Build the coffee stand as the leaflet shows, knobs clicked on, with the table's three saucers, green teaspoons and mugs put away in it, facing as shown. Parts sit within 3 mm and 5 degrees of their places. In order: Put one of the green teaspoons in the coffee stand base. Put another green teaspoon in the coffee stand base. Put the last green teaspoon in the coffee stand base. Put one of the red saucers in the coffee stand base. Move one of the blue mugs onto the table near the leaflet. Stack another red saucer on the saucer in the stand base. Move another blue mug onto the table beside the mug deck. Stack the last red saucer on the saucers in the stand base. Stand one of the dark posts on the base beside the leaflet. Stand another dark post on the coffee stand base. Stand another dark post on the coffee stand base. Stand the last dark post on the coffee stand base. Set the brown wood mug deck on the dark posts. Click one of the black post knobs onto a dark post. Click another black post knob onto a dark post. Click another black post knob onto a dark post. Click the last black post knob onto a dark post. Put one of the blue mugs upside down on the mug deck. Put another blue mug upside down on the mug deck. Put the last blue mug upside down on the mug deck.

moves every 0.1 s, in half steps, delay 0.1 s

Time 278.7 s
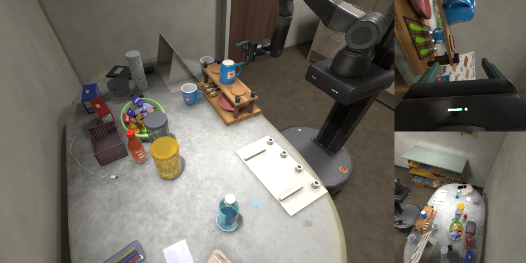C547 R546649531415494447509401496104e602563551

R490504551555498532500
R488506549553498532500
R484512549553498532500
R480518548553498534500
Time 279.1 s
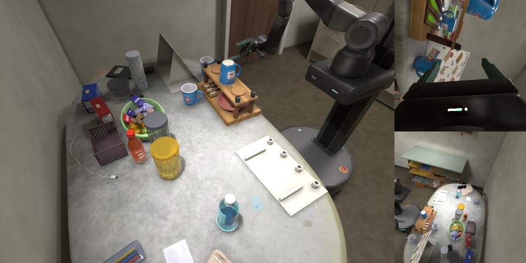C547 R543651543417497444533416457104e606566556

R478524546553496534500
R473534544553496534500
R467542541551496536500
R461552537551496536500
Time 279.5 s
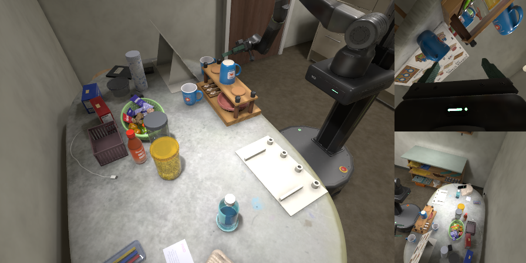C547 R537659553420498440553451431104e605577560

R455560534549498536500
R450560528545498535500
R449554518540496529500
R454534502527498518500
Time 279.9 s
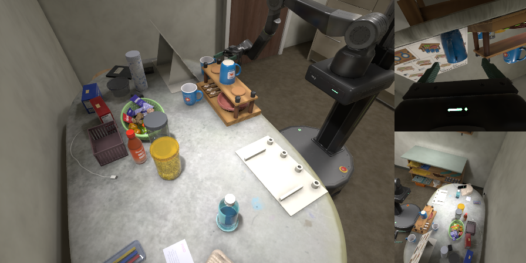C547 R526672560423500437563493423104e602595561

R465514487513500509500
R481502487
hold
hold
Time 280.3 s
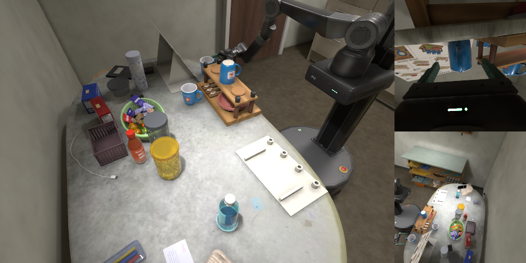C547 R521674558423500437563500423104e599598558

R500500496
R489498487
R474498478
R466498471
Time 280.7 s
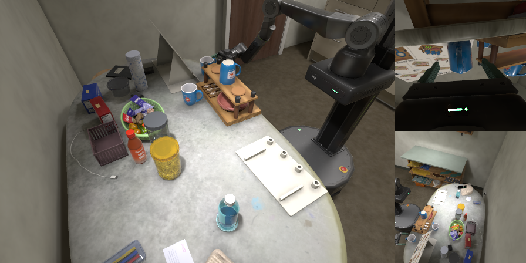C547 R518674556423500437563500423104e597598556

R461498467
R461498465
R463498467
R472498474
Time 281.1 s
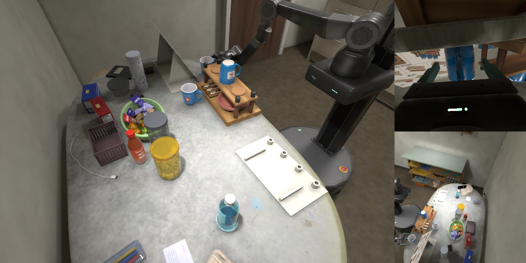C547 R509674549423500437563500423104e591599550

R483498483
R493498492
hold
hold
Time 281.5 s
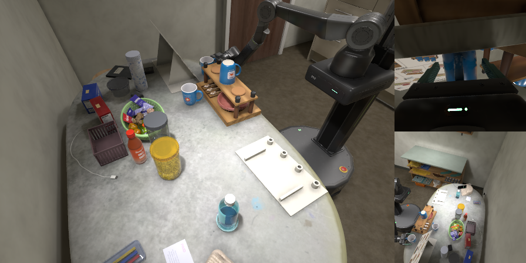C547 R506674546423500437563500423104e589599548

R502496498500500500460
R502496498500500500460
R502498498500500502460
hold
R502498500500500500460
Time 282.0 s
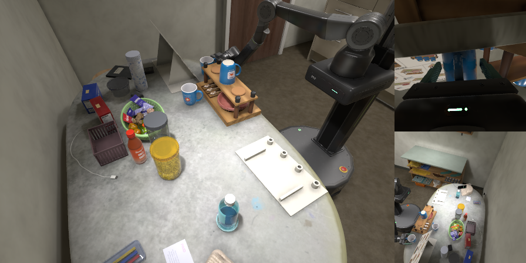C547 R506674546423499437563500423077e589599548

R502498500500500500490
R502498500502500500490
R502498500502500500490
hold
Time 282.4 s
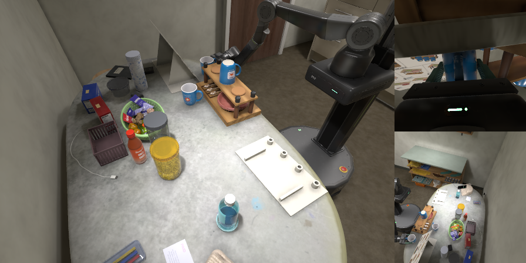C547 R506674546423500437563500423077e589599548

hold
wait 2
R502480500
R502456498500500500500
R504426496496500496500
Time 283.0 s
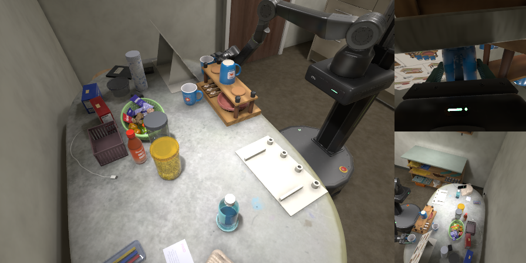C547 R506670546422500437563500422077e589595548

R508404493489500491500
R511384491483502485500
R513378489478502480500
R519392484470502472500
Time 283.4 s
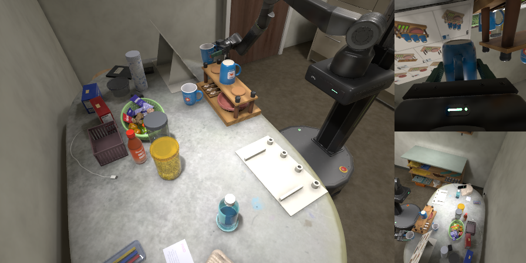C547 R508646545422502438561483423077e592571545

R525416480459504463500
R526442478455506459500
R526462478455508459500
R526478478453508460500
